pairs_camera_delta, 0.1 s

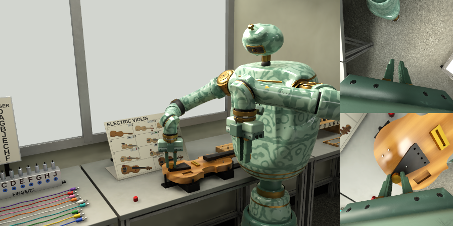R 6 240 1513, 4 97 24, 100 -3 -1, 23. L 226 136 994, 4 97 23, 53 18 -83, 13. Base. Camera 684, -3 -97 -23

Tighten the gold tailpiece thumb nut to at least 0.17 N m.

R: position x=+0 y=+0 z=-1 rotation rx=+0.5 ry=+15.6 rz=+3.7 grip=-22 | L: position x=+0 y=+0 z=+0 | base forward=+0 left=+0 turn_left=+0.0
